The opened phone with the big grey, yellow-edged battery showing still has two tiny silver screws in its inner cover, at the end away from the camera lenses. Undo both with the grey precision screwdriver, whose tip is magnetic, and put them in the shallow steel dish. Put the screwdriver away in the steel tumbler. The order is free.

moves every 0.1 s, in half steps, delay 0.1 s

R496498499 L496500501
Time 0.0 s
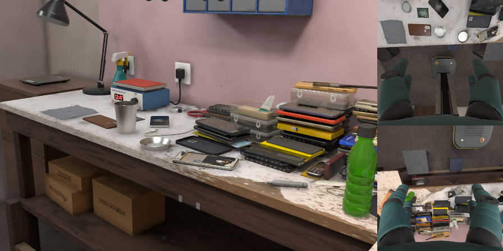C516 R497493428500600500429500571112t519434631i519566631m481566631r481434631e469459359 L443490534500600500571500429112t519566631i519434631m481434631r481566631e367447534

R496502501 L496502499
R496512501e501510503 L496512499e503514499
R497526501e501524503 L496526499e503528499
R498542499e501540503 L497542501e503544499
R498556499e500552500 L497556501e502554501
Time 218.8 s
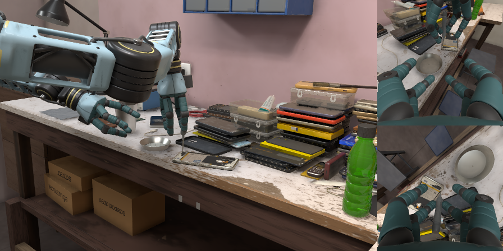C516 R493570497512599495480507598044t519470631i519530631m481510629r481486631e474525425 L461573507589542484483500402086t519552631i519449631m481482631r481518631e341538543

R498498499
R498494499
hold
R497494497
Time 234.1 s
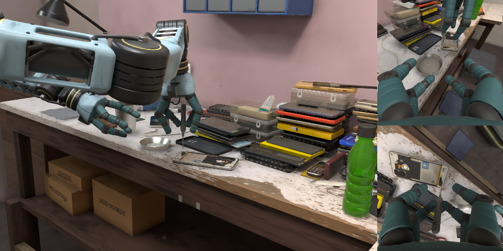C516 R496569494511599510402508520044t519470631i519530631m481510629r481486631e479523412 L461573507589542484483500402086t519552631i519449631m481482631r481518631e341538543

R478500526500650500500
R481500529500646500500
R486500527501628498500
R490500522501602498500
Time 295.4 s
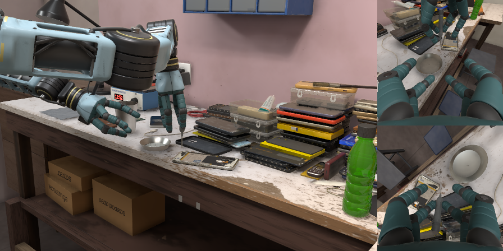C516 R492569500514599495480508598044t519470631i519530631m481510629r481486631e474520427 L461573507589542484483500402086t519552631i519449631m481482631r481518631e341538543

R503500480
R502500482
R500502487
hold
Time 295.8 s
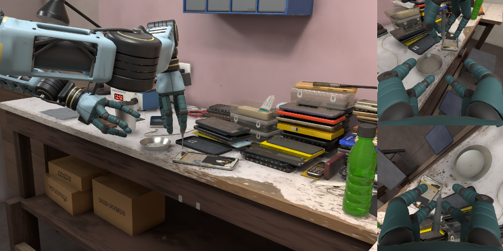C516 R492569498514599495480508598044t519470631i519530631m481510629r481486631e475521424 L461573507589542484482500402086t519552631i519449631m481482631r481518631e341538543

hold
R499502497
R498504499
R498506499
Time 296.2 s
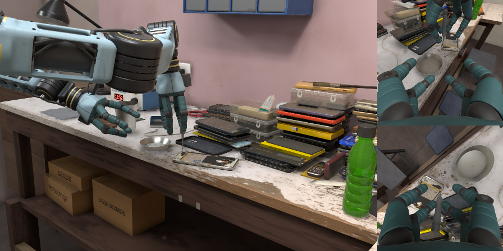C516 R492570497514599495480508598044t519470631i519530631m481510629r481486631e476521424 L461573507589542484483500402086t519552631i519449631m481482631r481518631e341538543

hold
hold
hold
R501504498
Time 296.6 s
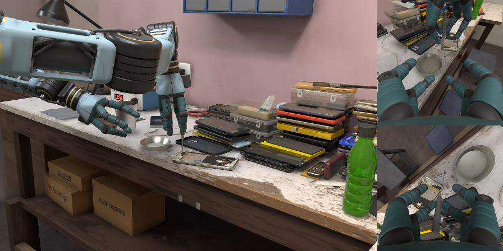C516 R492570497514599495480508598044t519470631i519530631m481510629r481486631e475521424 L461573507589542484483500402086t519552631i519449631m481482631r481518631e341538543

R501506498
R499506496499490502500
R500506494499478502500
R502506490499456502500
R502506488500436500500
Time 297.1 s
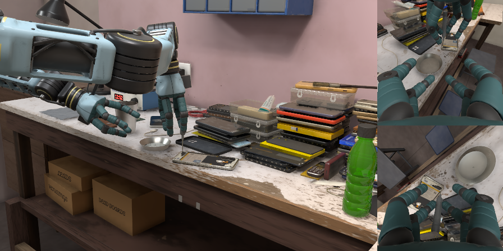C516 R492571497514599495476508597044t519470631i519530631m481509629r481486631e476521423 L461573507589542484483500402086t519552631i519449631m481482631r481518631e341538543

R503504486500420500500
R505504485500414500500
R505504485499412502500
R507506486499412502500
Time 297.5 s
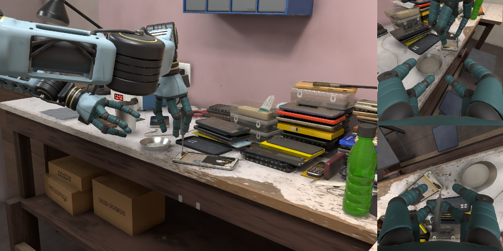C516 R493571496515599500448508585044t519470631i519530631m481509629r481486631e477521419 L461573507589542484482500402086t519552631i519449631m481482631r481518631e341538543

R509506486499410502500
R510506489500410500500
R512506490500410500500
R513506492500414500500
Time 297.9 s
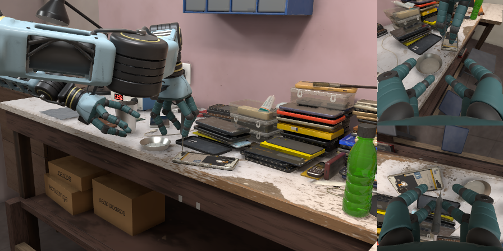C516 R495571494513599508412508547044t519470631i519530631m481509629r481486631e479521413 L461573507589542484482500402086t519552631i519449631m481482631r481518631e341538543

R511504493498428499500
R508504495498448499500
R503504497498468499500
hold
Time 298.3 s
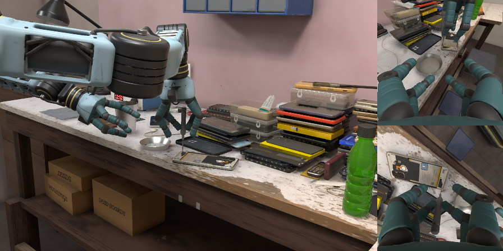C516 R496571493509599512401508508044t519470631i519530631m481509628r481486631e480521411 L461573507589542484483500402086t519552631i519449631m481482631r481518631e341538543

hold
hold
hold
R501506498499484502500
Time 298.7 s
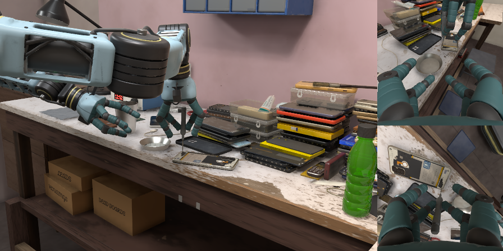C516 R497571493509599513400508501044t519470631i519530631m481509628r481486631e480521410 L461573507589542484483500402086t519552631i519449631m481482631r481518631e341538543

R505506498499466502500
R509506499499440502500
R513506500498418499500
R514506503498404499500
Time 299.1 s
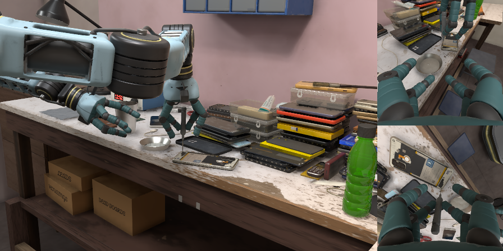C516 R498571493505599514402508482044t519470631i519530631m481509628r481486631e480521410 L461573507589542484483500402086t519552631i519449631m481482631r481518631e341538543

R516506504498398499500
R514506507500396500500
R514506509500396500500
R511504510501396498500
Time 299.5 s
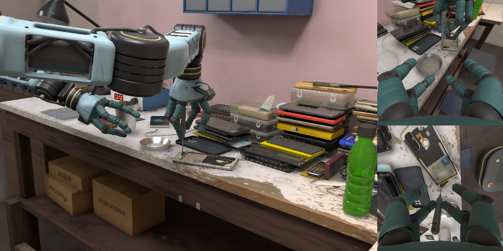C516 R500571494497599515425508435044t519470631i519530631m481509628r481486631e479520412 L461573507589542484483500402086t519552631i519449631m481482631r481518631e341538543

R509504512501398498500
R507504511501402498500
R504506512499404497500
R502506513499408497500
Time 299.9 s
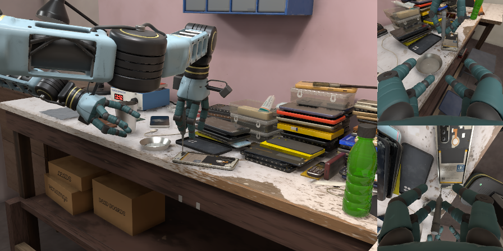C516 R502571496490599512469509405044t519470631i519530631m481509628r481486631e478519417 L461573507589542484483500402086t519552631i519449631m481482631r481518631e341538543

R502504513499412497500
R500504513500416500500
R498504512500418500500
R496506511501422498500
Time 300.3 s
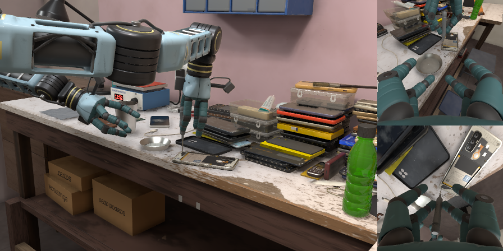C516 R502571498487599507510508401044t519470631i519530631m481509628r481486631e476518425 L461573507589542484483500402086t519552631i519449631m481482631r481518631e341538543

R496504511501424498500
R494504511501426498500
R492504510501428498500
R492506510501430498500
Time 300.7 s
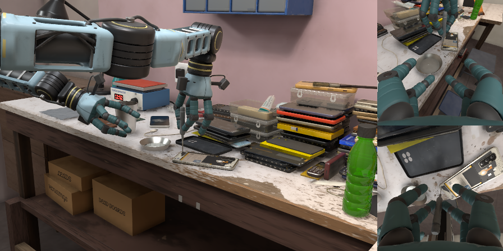C516 R501571500485599501553509416044t519470631i519530631m481509628r481486631e472517431 L461573507589542484483500402086t519552631i519449631m481482631r481518631e341538543

R491504507501430498500
R491504507501430498500
R489504507501430498500
R489506507501432498500
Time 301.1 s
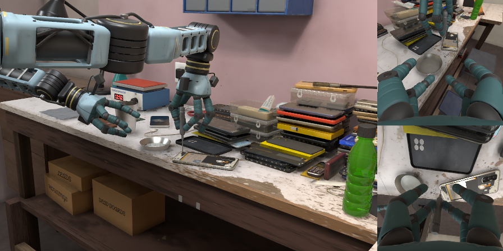C516 R500571501486599496577509437044t519470631i519530631m481509628r481486631e469516437 L461573507589542484483500402086t519552631i519449631m481482631r481518631e341538543

R488506504500432500500
R488506504500432500500
R489506502500432500500
R487506502501432498500
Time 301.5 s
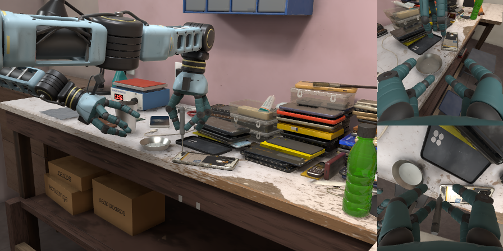C516 R499571502488599491596509473044t519470631i519530631m481509628r481486631e467515440 L461573507589542484483500402086t519552631i519449631m481482631r481518631e341538543

R487506500501432498500
R487504500501432498500
R488506498500432500500
R489506496500432500500
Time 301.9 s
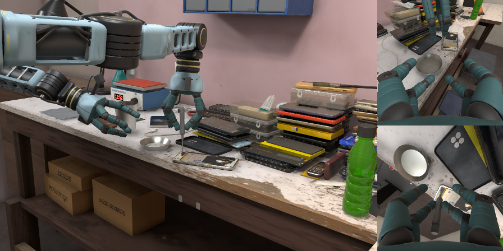C516 R497571502493599487599508509044t519470631i519530631m481509628r481486631e466515441 L461573507589542484483500402086t519552631i519449631m481482631r481518631e341538543

R487506495502430501500
R487504495502430501500
R488506493502430501500
R488506493500428500500
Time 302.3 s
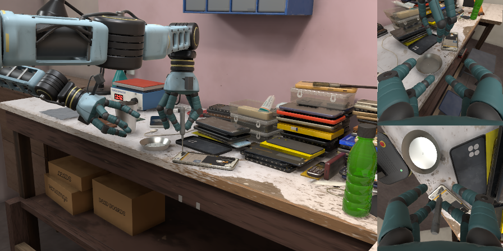C516 R495571502498599486589508544044t519470631i519530631m481509628r481486631e468515439 L461573507589542484482500402086t519552631i519449631m481482631r481518631e341538543

R488506491500428500500
R489506490500426500500
R489506490501424503500
R490506488501420503500
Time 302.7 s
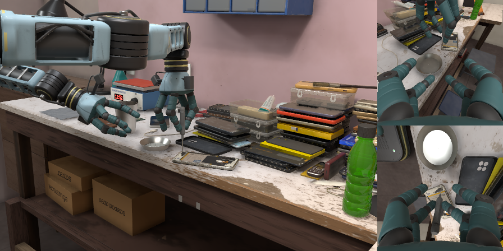C516 R494571501504599486566507574044t519470631i519530631m481509628r481486631e470514435 L461573507589542484482500402086t519552631i519449631m481482631r481518631e341538543

R490504486499422502500
R493506489499438502500
R496506492499458502500
R498506495
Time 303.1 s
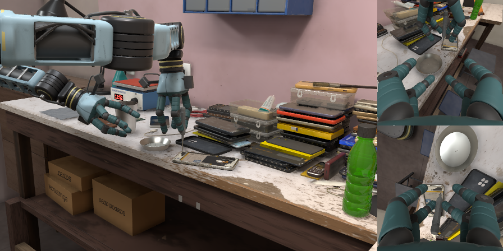C516 R493571500509599488536508593044t519470631i519530631m481509628r481486631e473514431 L461573507589542484482500402086t519552631i519449631m481482631r481518631e341538543

hold
hold
hold
R499498497
R499492497
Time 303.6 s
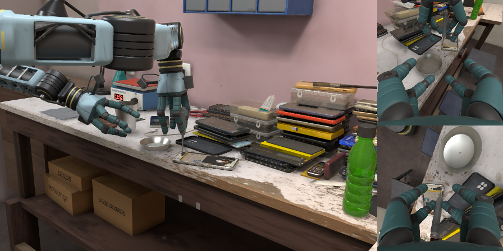C516 R493571499509599489527508596044t519470631i519530631m481509628r481486631e473514430 L461573507589542484483500402086t519552631i519449631m481482631r481518631e341538543

R499488497
R498486499502502501500
R499486502500522500500
R502490507500548500500
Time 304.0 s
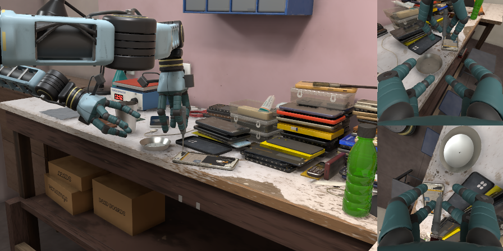C516 R493570499509599489528508596044t519470631i519530631m481509629r481486631e474514430 L461573507589542484483500402086t519552631i519449631m481482631r481518631e341538543

R506494513500586500500
R513496517500618500500
R518498515500640500500
R521500512500650500500
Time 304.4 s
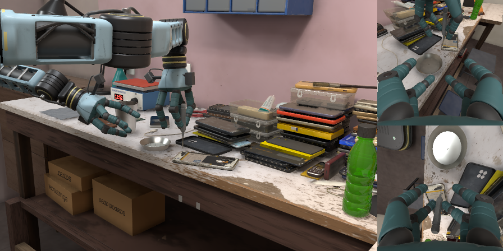C516 R494568501505599487553508585044t519470631i519530631m481509629r481486631e471513434 L461573507589542484483500402086t519552631i519449631m481482631r481518631e341538543

R523500506501652498500
R523500502499654497500
R523500495498654499500
R520500492500654500500
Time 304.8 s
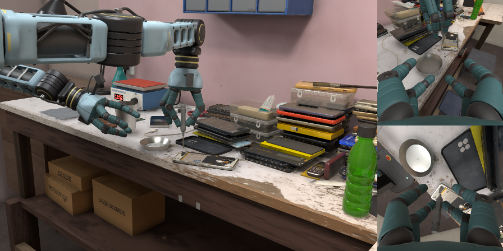C516 R497568503493599488599509511044t519470631i519530631m481509629r481486631e466513441 L461573507589542484483500402086t519552631i519449631m481482631r481518631e341538543

R520500486500654500500
R517500483501654498500
R513498477500654500500
R507498475500654500500
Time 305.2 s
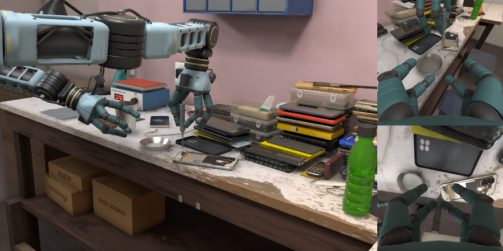C516 R501569502486599497575508435044t519470631i519530631m481509629r481486631e469514438 L461573507589542484483500402086t519552631i519449631m481482631r481518631e341538543

R501498473499654502500
R497500473499654502500
R490498475499654502500
R485500477499654502500e520520433
